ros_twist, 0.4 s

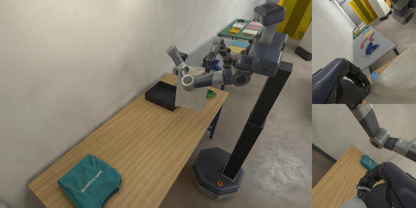R 335 -5 1313, 0 26 -97, 0 97 26, 0, tips 19 46 122, 25 56 125, 6 54 124, -10 43 56, -22 42 51. L 562 -1 1311, 0 -26 -97, 0 97 -26, 0, tips 17 -45 122, 21 -57 126, 4 -53 124, -10 -43 56, -22 -42 51. Base. Camera -15 1221 1987, 44 -63 -64, -82 -57 0

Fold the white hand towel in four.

right_twist: {linear: {x: 0.001, y: 0.000, z: 0.000}, angular: {x: 0.00, y: 0.00, z: 0.00}}
right_gripper: {position: 0.000}
right_thumb: {thumb_x: 0.000, thumb_y: 0.000, thumb_z: 0.000}
right_index: {index_x: 0.000, index_y: 0.000, index_z: 0.000}
right_middle: {middle_x: 0.000, middle_y: 0.000, middle_z: 0.000}
right_ring: {ring_x: 0.000, ring_y: 0.000, ring_z: 0.000}
right_little: {little_x: 0.000, little_y: 0.000, little_z: 0.000}
left_twist: {linear: {x: 0.001, y: -0.002, z: 0.001}, angular: {x: 0.00, y: 0.00, z: 0.00}}
left_gripper: {position: 0.000}
left_thumb: {thumb_x: 0.000, thumb_y: 0.000, thumb_z: 0.000}
left_index: {index_x: 0.000, index_y: 0.000, index_z: 0.000}
left_middle: {middle_x: 0.000, middle_y: 0.000, middle_z: 0.000}
left_ring: {ring_x: 0.000, ring_y: 0.000, ring_z: 0.000}
left_little: {little_x: 0.000, little_y: 0.000, little_z: 0.000}
cmd_vel: {linear: {x: 0.000, y: 0.000}, angular: {z: 0.000}}
